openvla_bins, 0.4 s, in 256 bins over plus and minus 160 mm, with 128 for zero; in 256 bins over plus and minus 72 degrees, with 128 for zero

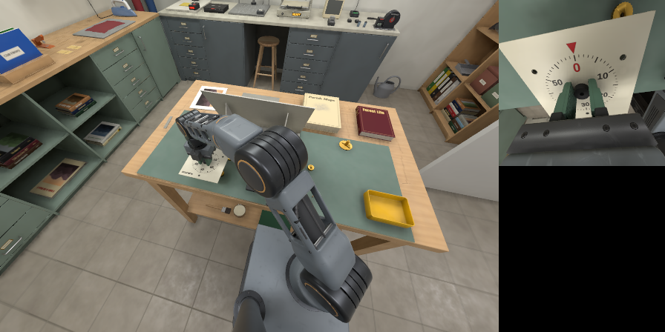R -179 -25 674, 1 56 83, 97 20 -14, 23. Camera 630, 0 -56 -83

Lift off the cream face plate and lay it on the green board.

75 136 154 128 128 128 0
